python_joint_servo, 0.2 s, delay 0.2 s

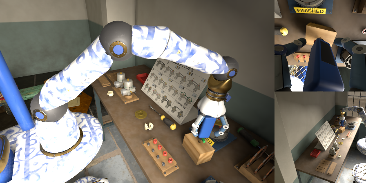R joints 39 42 16 70 -11 69 97, 548 -284 987, 0 0 -100, -50 -87 0, 75, tips 0 -45 146, 40 22 147, -40 23 147. Torso joints 536. Base. Camera 103 -505 1410, 45 73 -52, 86 -51 2
arm.servo_j([0.682, 0.738, 0.272, 1.225, -0.198, 1.202, 1.687])
arm.gripper.move(0.075)
arm.move_thumb(0.000, -0.045, 0.146)
arm.move_index(0.040, 0.022, 0.147)
arm.move_middle(-0.040, 0.023, 0.147)
torso.move(0.536)
base.move(0.000, 0.000, 0.000)

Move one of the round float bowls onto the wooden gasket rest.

arm.servo_j([0.701, 0.703, 0.326, 1.134, -0.226, 1.337, 1.417])
arm.gripper.move(0.076)
arm.move_thumb(0.000, -0.046, 0.146)
arm.move_index(0.040, 0.023, 0.147)
